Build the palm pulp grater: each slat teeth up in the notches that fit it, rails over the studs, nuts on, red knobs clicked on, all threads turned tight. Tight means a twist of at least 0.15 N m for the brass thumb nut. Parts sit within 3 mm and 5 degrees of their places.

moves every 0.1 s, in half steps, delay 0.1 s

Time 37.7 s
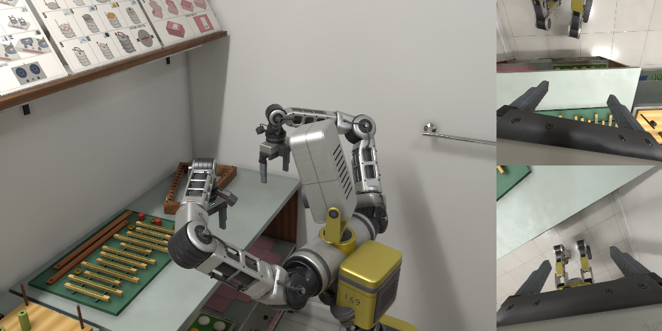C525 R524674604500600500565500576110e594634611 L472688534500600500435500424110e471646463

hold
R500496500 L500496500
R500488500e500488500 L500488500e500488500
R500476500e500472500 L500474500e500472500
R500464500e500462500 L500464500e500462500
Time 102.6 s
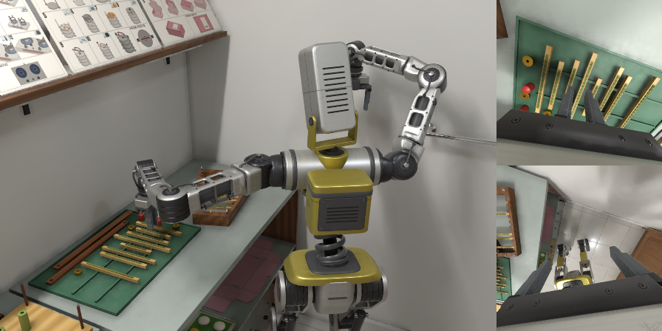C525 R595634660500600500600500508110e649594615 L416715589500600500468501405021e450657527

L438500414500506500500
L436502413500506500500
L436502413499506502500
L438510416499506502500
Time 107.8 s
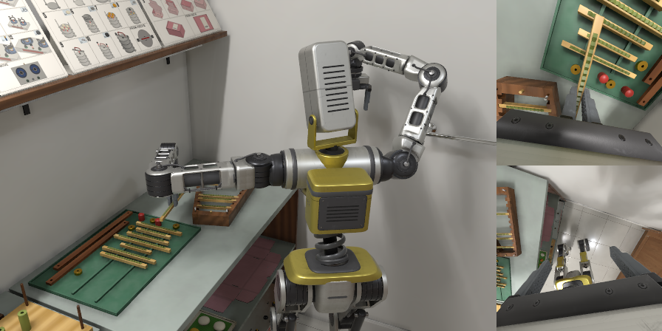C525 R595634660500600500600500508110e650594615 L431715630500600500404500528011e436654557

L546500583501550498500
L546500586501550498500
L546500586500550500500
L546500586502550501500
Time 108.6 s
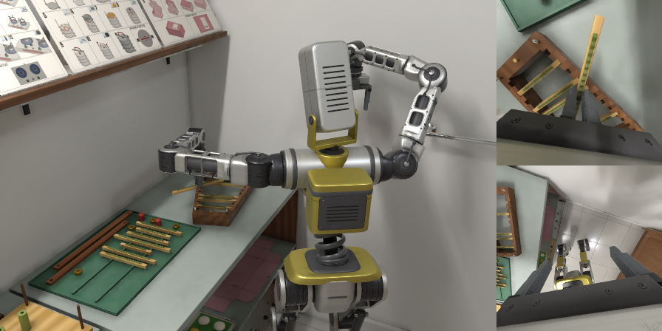C525 R595634660500600500600500508110e650594615 L453716671500600499455501589011e441652601

L550498595502548501500
L551500594500546500500
L551502594503542499500
L550504591503538499500
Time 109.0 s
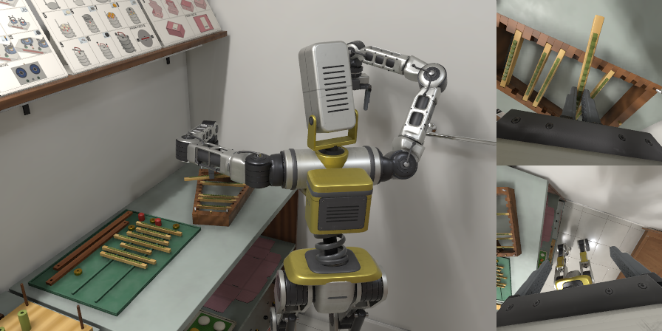C525 R595634660500600500600500508110e650594615 L464716692500600500488501599011e453653621

L546510586502536501500
L542518581502532501500
L534530564502520501500
L522538546502510501500
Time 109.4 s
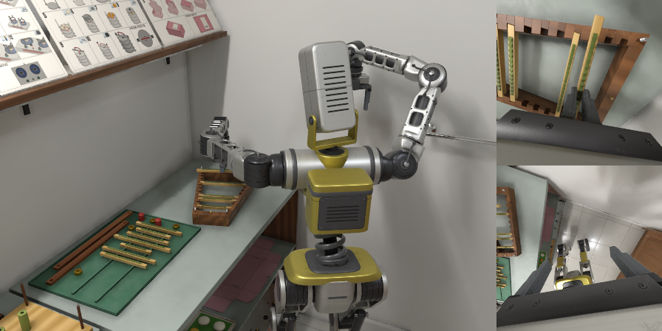C525 R595634660500600500600500508110e650594615 L474719709501600500511500599011e473657637

L509536524
L502526508500502500500
L497514501
hold
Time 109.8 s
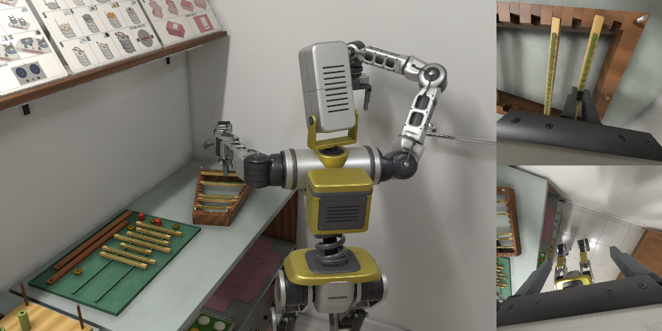C525 R595634660500600500600500508110e650594615 L475725712501600500514500599011e482661641

hold
L500500500
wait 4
L503502499
L503506499
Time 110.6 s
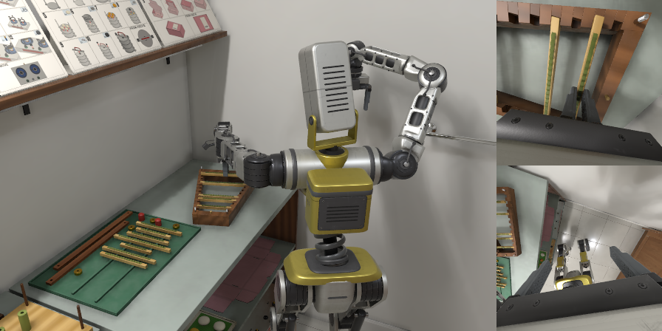C525 R595634660500600500600500508110e650594616 L475725712501600500513500599011e482661641

L500508500
L500508500
L502510501
L500510500
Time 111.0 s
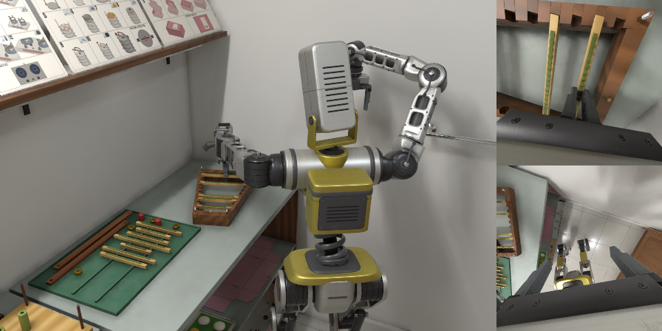C525 R595634660500600500600500508110e650594616 L476727712500600500513500599011e482662641

L500510500
L500508500
L502508501
L500508500
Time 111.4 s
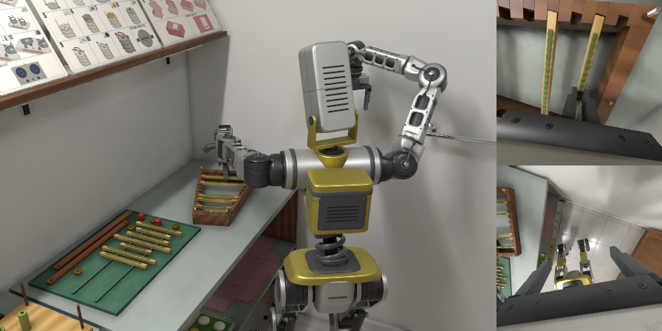C525 R595634660500600500600500508110e650594615 L476729712501600500513500599011e484663641

hold
hold
L500502500500500500510
hold
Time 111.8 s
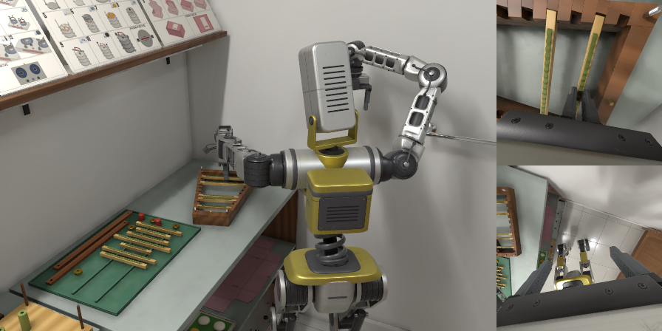C525 R595634660500600500600500508110e650594615 L476730712500600500513500599021e484663641

hold
hold
L500498500
L500488500
L498474499
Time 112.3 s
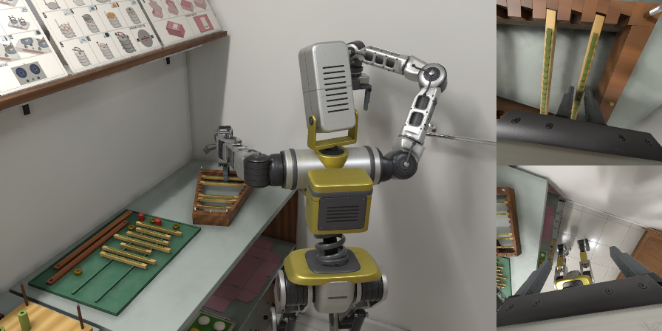C525 R595634660500600500600500508110e650594615 L476729712500600500513500599021e483663641

L495456490
L487444476e428458468
L472450453500502500500
L462464431
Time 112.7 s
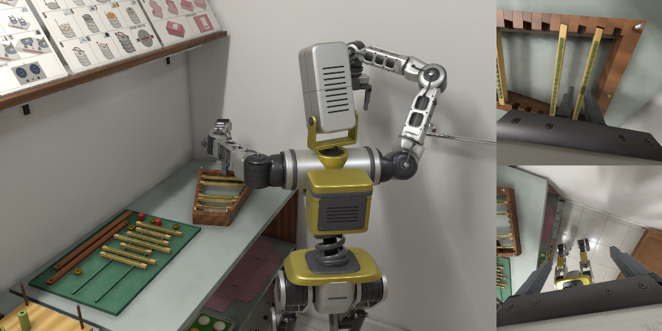C525 R595634660500600500600500508110e649594615 L473720708500600500514500599021e474658638

L454476417500504500500
L449488406
L446496403498504499500
L446498403498506499500
